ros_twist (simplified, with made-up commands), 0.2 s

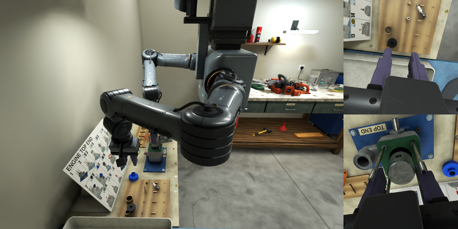R 341 0 174, -1 0 -100, 0 100 0, 52. L 399 323 297, -2 -26 -96, -100 4 1, 30. Base. Camera 228 833 772, 1 -89 -46, -100 -2 0

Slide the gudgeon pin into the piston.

right_twist: {linear: {x: -0.014, y: -0.081, z: 0.080}, angular: {x: 0.05, y: -0.02, z: -0.39}}
right_gripper: {position: 0.052}
left_twist: {linear: {x: -0.015, y: -0.040, z: -0.101}, angular: {x: -0.04, y: 0.15, z: -0.48}}
left_gripper: {position: 0.027}
cmd_vel: {linear: {x: 0.000, y: 0.000}, angular: {z: 0.00}}
